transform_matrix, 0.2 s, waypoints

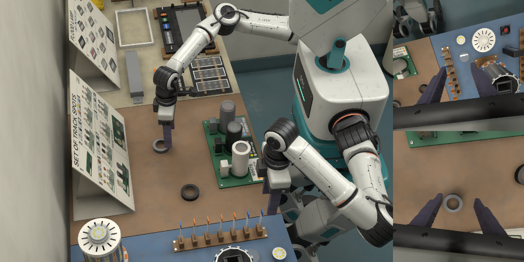R 556 -53 80, -1 0 -100, 16 99 0, 74. L 310 370 267, 0 0 -100, 0 100 0, 57. Base. Camera 571 1162 1422, -6 -67 -74, -100 9 0
right matrix: -0.988 0.157 -0.009 0.556 0.157 0.988 -0.002 -0.053 0.008 -0.003 -1.000 0.080; gripper: 0.074
left matrix: -1.000 -0.001 0.004 0.310 -0.001 1.000 -0.004 0.370 -0.004 -0.004 -1.000 0.267; gripper: 0.057
base: 0.000 0.000 0.000

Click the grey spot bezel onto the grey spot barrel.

right matrix: -0.995 0.097 -0.001 0.585 0.097 0.995 0.002 -0.068 0.001 0.002 -1.000 0.056
left matrix: -1.000 -0.001 0.003 0.310 -0.001 1.000 -0.004 0.370 -0.003 -0.004 -1.000 0.267
